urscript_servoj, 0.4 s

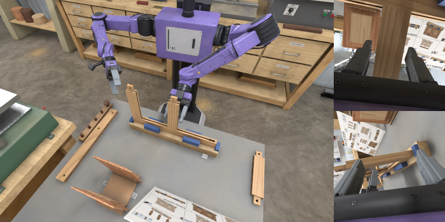R joints 96 90 82 131 75 30 75, 520 -227 203, 70 55 -45, -20 -46 -86, 94. L joints 128 23 44 121 10 72 -76, 578 78 162, 91 -6 -42, 7 100 0, 62. Torso joints 690. Base. Camera 1009 187 752, -60 -20 -78, -30 95 -1
servoj([1.6823, 1.5682, 1.4366, 2.2800, 1.3132, 0.5292, 1.3156]) # right
rq_move(1) # right
servoj([2.2312, 0.3984, 0.7607, 2.1184, 0.1791, 1.2610, -1.3323]) # left
rq_move(88) # left
set_torso([0.690])
set_base([0.000, 0.000, 0.0000])

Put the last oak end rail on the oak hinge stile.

rq_move(0) # right
servoj([2.2470, 0.4014, 0.7593, 2.1540, 0.1742, 1.2848, -1.3266]) # left
set_base([0.000, 0.000, -0.0005])
